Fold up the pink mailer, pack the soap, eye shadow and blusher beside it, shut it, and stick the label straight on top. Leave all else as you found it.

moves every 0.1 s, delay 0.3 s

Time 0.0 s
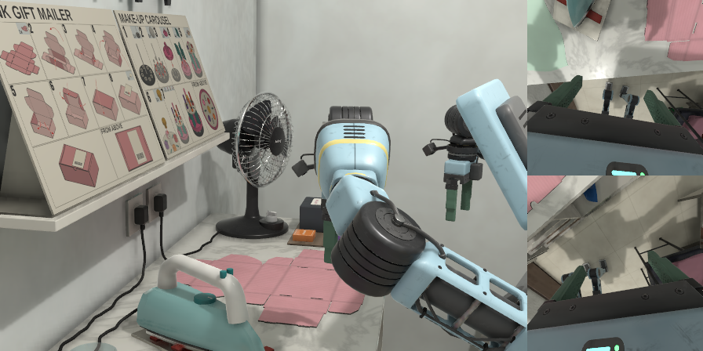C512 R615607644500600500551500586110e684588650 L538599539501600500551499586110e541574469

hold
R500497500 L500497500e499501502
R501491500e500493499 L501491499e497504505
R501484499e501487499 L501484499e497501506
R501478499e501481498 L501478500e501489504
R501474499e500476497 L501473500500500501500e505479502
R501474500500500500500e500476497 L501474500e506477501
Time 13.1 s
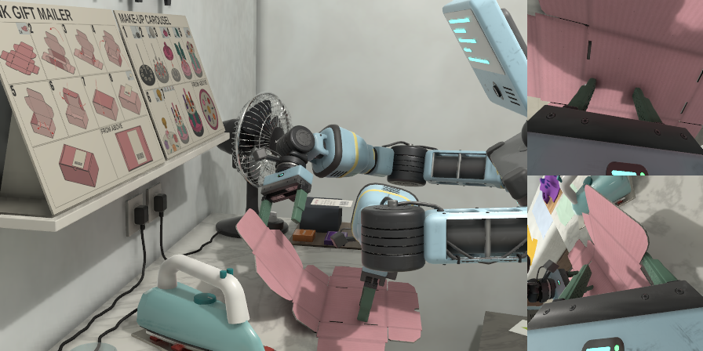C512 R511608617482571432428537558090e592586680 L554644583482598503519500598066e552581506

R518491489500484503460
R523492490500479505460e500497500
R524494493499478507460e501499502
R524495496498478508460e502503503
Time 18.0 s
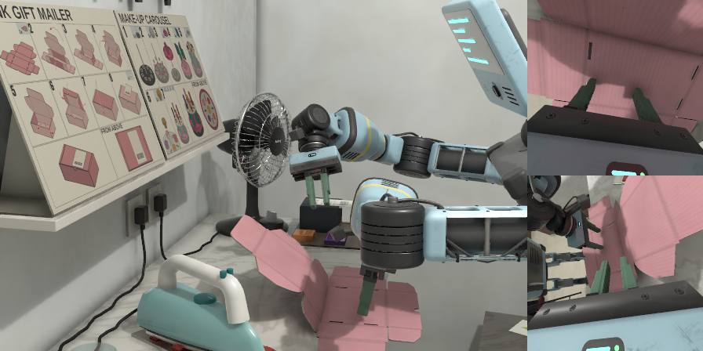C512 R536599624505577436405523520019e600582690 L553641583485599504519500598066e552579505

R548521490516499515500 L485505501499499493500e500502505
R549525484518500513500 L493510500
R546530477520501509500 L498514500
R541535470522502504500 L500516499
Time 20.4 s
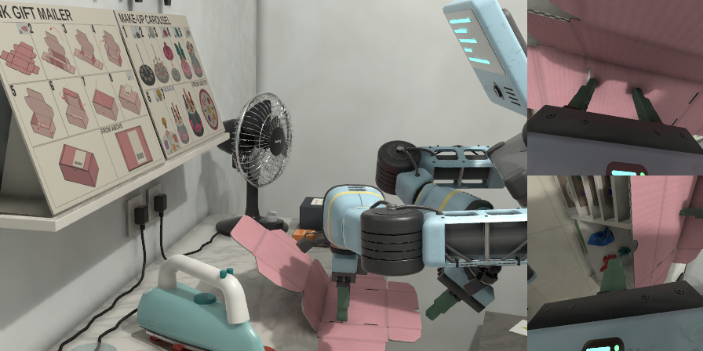C512 R590651596439574526424435506000e578579637 L544645584500600500516500599066e552583508

R488475500488497490500
R485477501484496487500
R484477503483496484500
R483480506483496481500 L501514500500501499500
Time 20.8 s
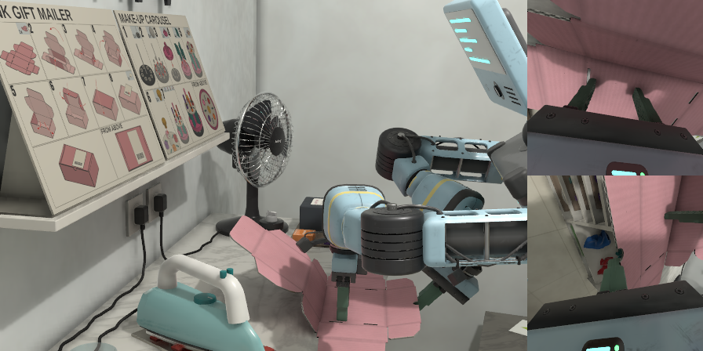C512 R583645597442578523421439508000e579571647 L544645584499600500516500599066e552583508

R483483508482496479500
R481486509480496480500 L501514499
R478492510480497484500
R475498510481497490500
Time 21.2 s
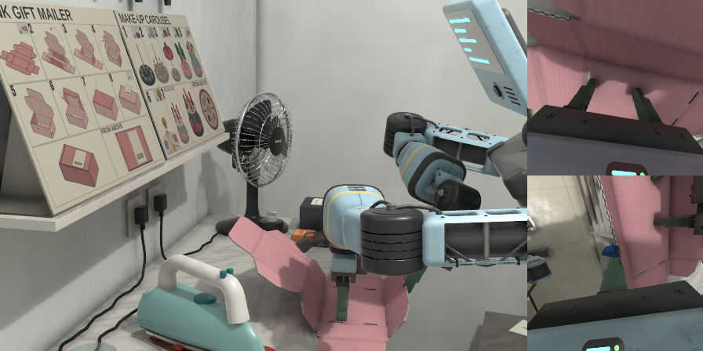C512 R577636598461592500409462515000e589565673 L544645584500600500515500599066e552583508

R472504509483498494500e519518522
R472511506488499496500
R474518503494500498500
hold
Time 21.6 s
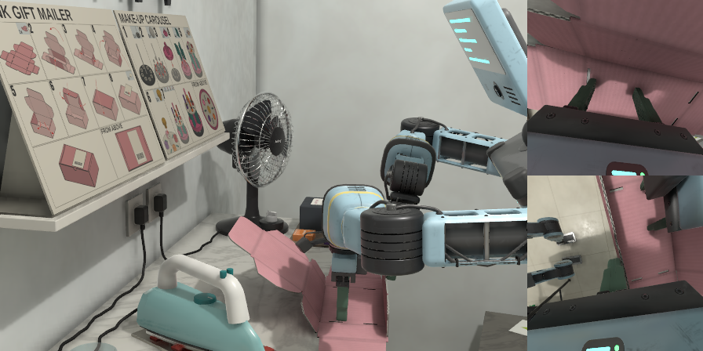C512 R569632601484595472402489517000e601571691 L544645584500600500514500599066e552583508

R504497500500500501500
R518488499505501503500
R527489495514502505500
R529496492520503508500e479471474
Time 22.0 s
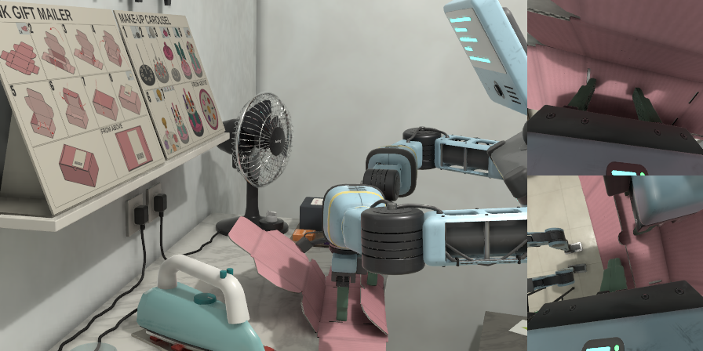C512 R561636603488591461402495517000e603576693 L544645584499600500514500599066e552582508

R526504491522504514500
R522508500518504515500
R518510519509502508500
R513510533498500500500
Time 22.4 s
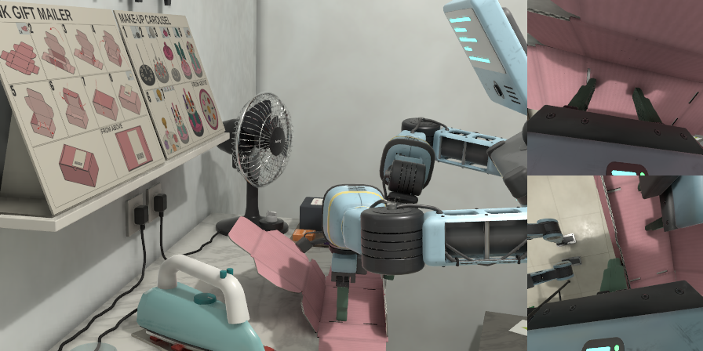C512 R569632602482595474402487517000e599568688 L544645584500600500514500599066e552582508

R507510537488497496500
R502510535481496495500
R500510535479496498500
R501509535478497502500
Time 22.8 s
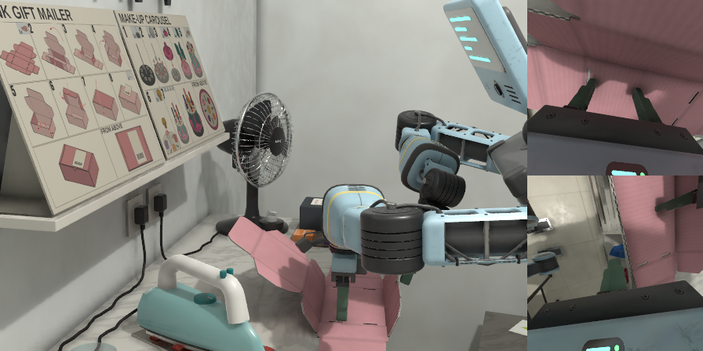C512 R579636608467594492406469517000e599566688 L544645584500600500514500599066e552582508

R500506526484499503500
R499503512
R498501502
hold
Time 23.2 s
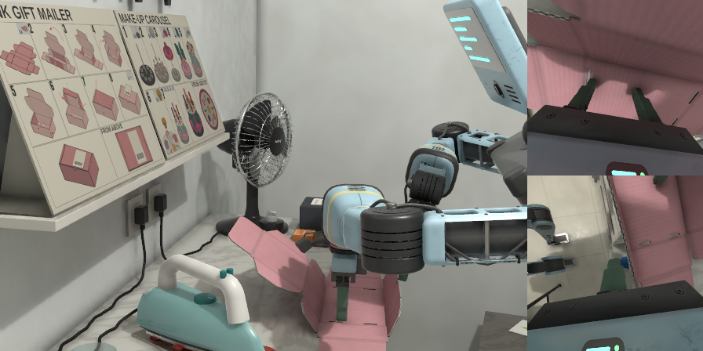C512 R580640623471588463405477520000e631576711 L544645584500600500514500599066e552582508

hold
R490497505500499498500
R477492511500497496500
R468489508501497494500e479487493
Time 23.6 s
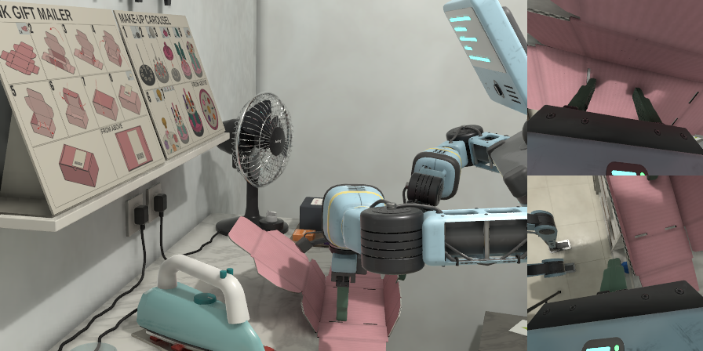C512 R580640626470585458405477521000e637577713 L544645584500600500514500599066e552582508

R465490499501497491500e466487487
R469490487501497489500e458488481
R477490476500497488500e457488477
R490493468500497487500
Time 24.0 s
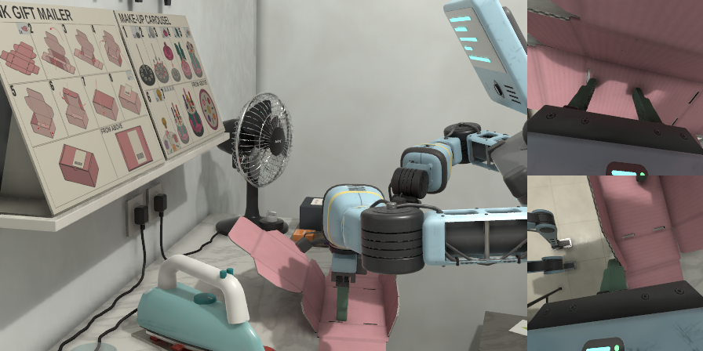C512 R572638629475587457403482518000e633575712 L544645584500600500515500599066e552582508

R501497464500497486500
R513506466500498486500
R519511471500498488500
R507506492500499497500
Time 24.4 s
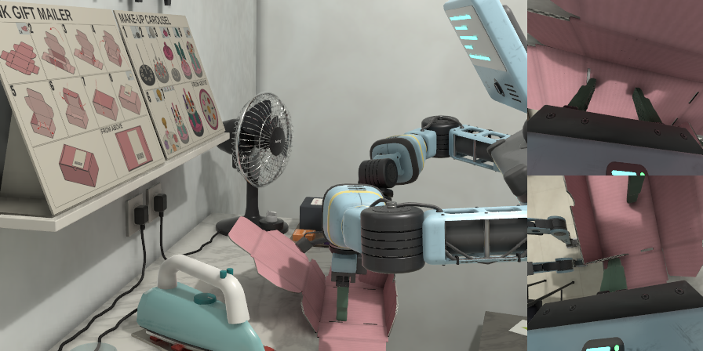C512 R563633619493590457401499513000e615570702 L544645584500600500515500599066e553582508

R485494520500502508500e513495511
R478492539499504515500e531496524
R486500546498503515500e542503530
R481502545495501508500
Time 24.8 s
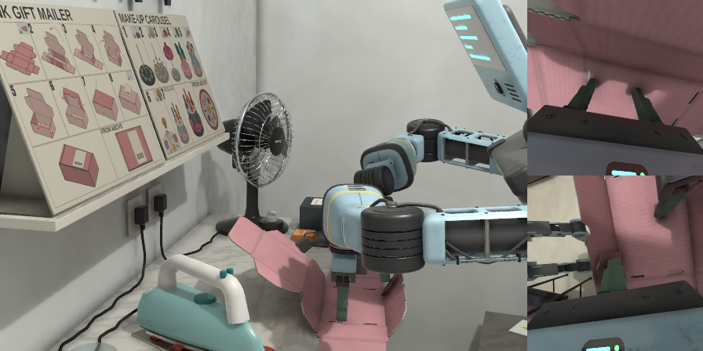C512 R568636609508590458401513510000e606571696 L544645584500600500515500599066e553582508

R469503540491499497500
R460501536488498492500
R459500534487497491500
R462504525489497492500
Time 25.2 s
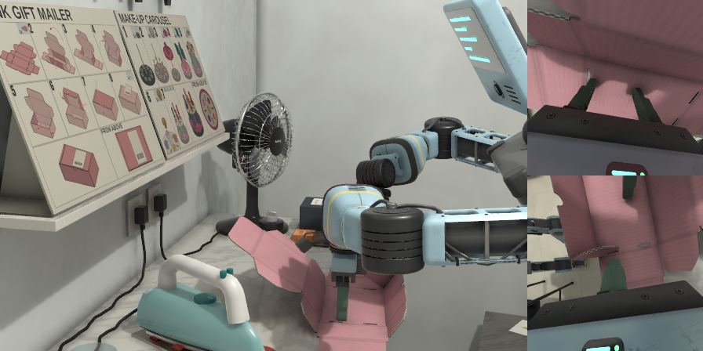C512 R560634627490588454401496514000e620572706 L544645584499600500515500599066e552582508

R466513512491498495500
R468520504492499497500e473517479
R469521503492499497500e471517475
R477515493495500498500
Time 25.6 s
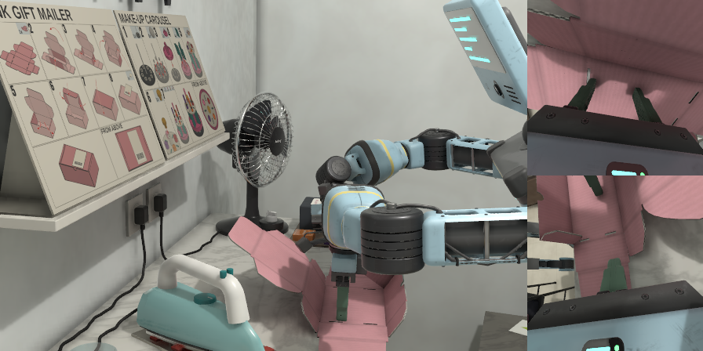C512 R544634641502579439401510510000e614580702 L544645584500600500515500599066e552582508

R490505476
R506494475504501501500
R519487487511501504500
R525483490514503507500e523470522
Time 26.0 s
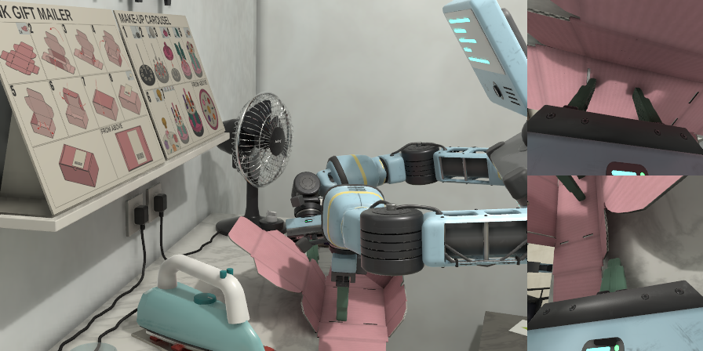C512 R532642640507572431401516507000e603587692 L544645584500600500515500599066e552583508

R525484486515504510500e521468518
R518486479514503511500e511472508
R507488473512503511500e499474497
R495494469510503510500
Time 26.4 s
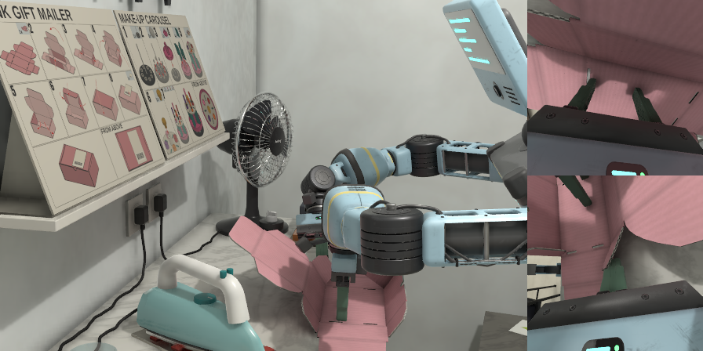C512 R539637633501580441401509511000e608580697 L544645584500600500515500599066e552583508

R485500468507503510500
R479510472505503509500
R474516478504503509500
R489509493501501503500
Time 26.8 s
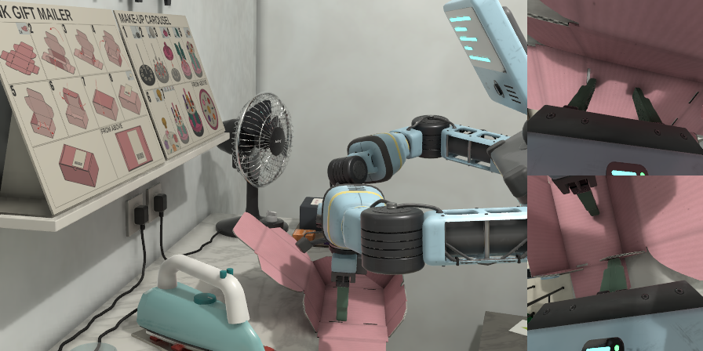C512 R543632622484589457402490516000e608569697 L544645584500600500515500599066e552582508

R514492514497498494500e513497513
R527485532495497489500e527499526
R525491540494498487500e530506527
R527484533500502491500e528493521 Le501503499
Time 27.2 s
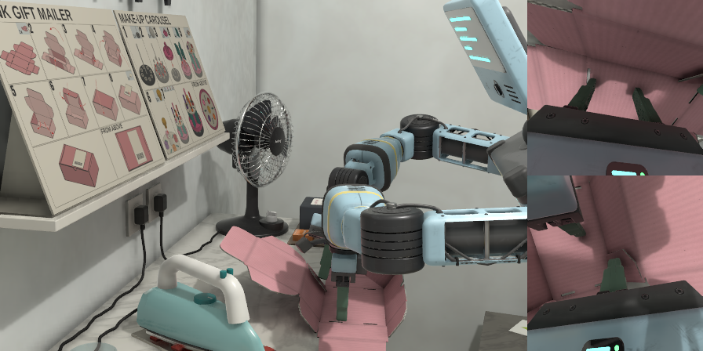C512 R535636613473589463404478518000e601568690 L544645584500600500515500599066e552582508

R535468519512508499500e526470513
R532469507515508502500e519468506
R514483503508504502500
R502498501
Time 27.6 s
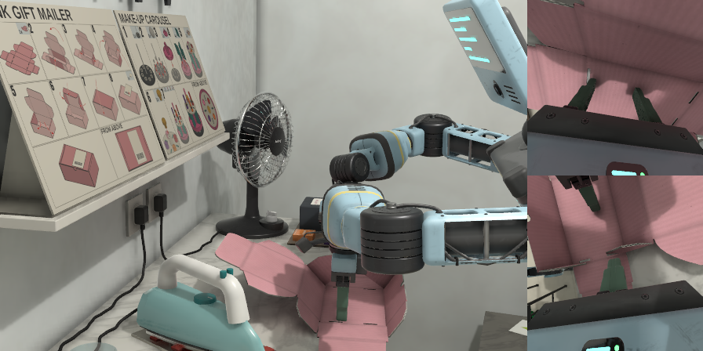C512 R547629627487590458402494518000e612567700 L544645584500600500515500599066e552582508

hold
hold
hold
hold
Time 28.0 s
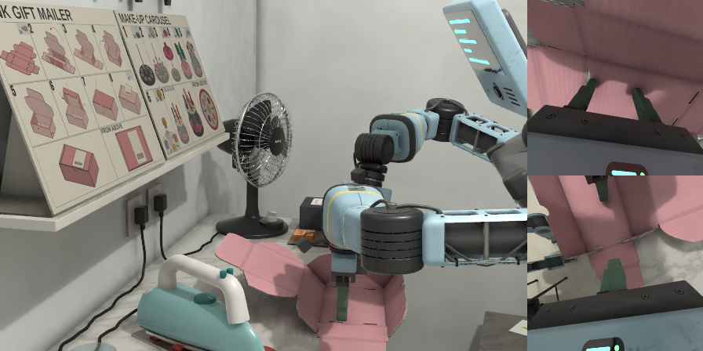C512 R555621629482594471404488524000e617559702 L544645584500600500515500599066e552582508

R498501500
hold
R498501500
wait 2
R497501496504499497540 L502499499500501500524
R495500492509497494540 L502482497501504500500
R495499489510496493540 L505459490507516503500
R496498489510496493540 L511447480512529507500e505476455
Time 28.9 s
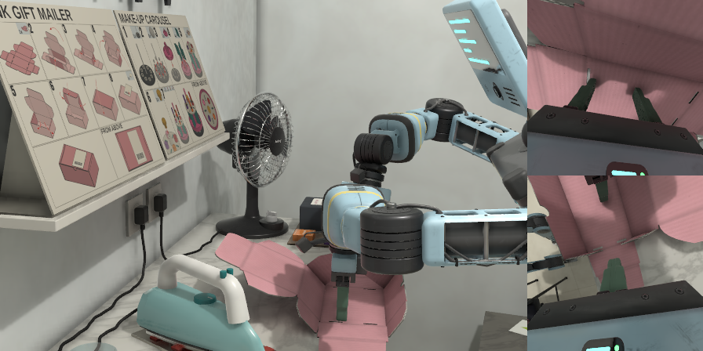C512 R555621629482594471403489524000e617559701 L544645584500600500515500599066e552582508

R496499489510496493540 L515457468512538510500e510483443
R496500490509496494540 L515474459509542512500e516493436
R497503494506498496540 L516488453507543514500e523501432
R498505498503499498535 L519494452507542515500e532504429
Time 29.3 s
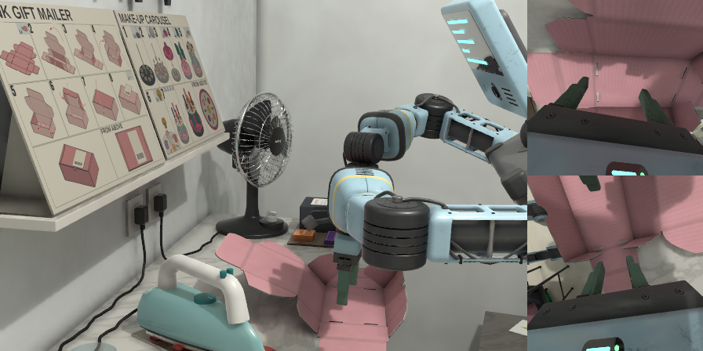C512 R553621625492598483402495517046e607555692 L546631580496599510537492593090e553576498

R500508500 L529501454505534512500
R500508500 L535505461502524508500
R501512500 L524505477500513504500
R500514500 L508502492
